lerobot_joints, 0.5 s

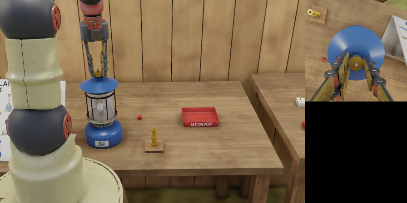R joints 2 11 23 93 0 53 157, 596 -17 300, 0 0 -100, -36 93 0, 28. Torso joints 247. Base. Camera -600 -268 825, 88 4 -48, 4 -100 -1
{"j1.pos": 1.8, "j2.pos": 11.5, "j3.pos": 23.2, "j4.pos": 92.5, "j5.pos": 0.0, "j6.pos": 52.5, "j7.pos": 157.3, "grip.pos": 21, "t1.pos": 246.7, "forward.pos": 0.0, "left.pos": 0.0, "turn_left.pos": 0.0}

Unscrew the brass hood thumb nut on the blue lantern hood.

{"j1.pos": 1.7, "j2.pos": 11.2, "j3.pos": 23.5, "j4.pos": 92.5, "j5.pos": 0.0, "j6.pos": 52.6, "j7.pos": 95.0, "grip.pos": 15, "t1.pos": 246.8, "forward.pos": 0.0, "left.pos": 0.0, "turn_left.pos": 0.0}
